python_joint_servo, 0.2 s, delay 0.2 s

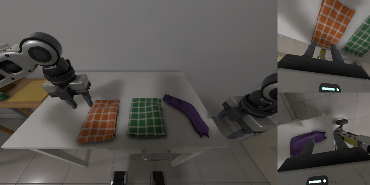R joints 82 92 -87 134 -94 86 -50, 285 -341 239, 0 0 -100, -100 -5 0, 64. L joints 74 59 -63 126 91 -106 75, 347 223 303, 0 0 -100, 16 -99 0, 49. Torso joints 376. Base. Head 0 45. Camera 121 0 593, 71 0 -71, 0 -100 0
right.servo_j([1.425, 1.604, -1.526, 2.344, -1.639, 1.496, -0.878])
right.gripper.move(0.064)
left.servo_j([1.288, 1.026, -1.091, 2.206, 1.592, -1.846, 1.311])
left.gripper.move(0.049)
torso.move(0.376)
base.move(0.000, 0.000, 0.000)
head.move(0.001, 0.783)

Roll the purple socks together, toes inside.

right.servo_j([1.343, 1.449, -1.581, 2.344, -1.757, 1.424, -0.745])
left.servo_j([1.289, 1.026, -1.091, 2.208, 1.592, -1.846, 1.312])
head.move(0.002, 0.781)
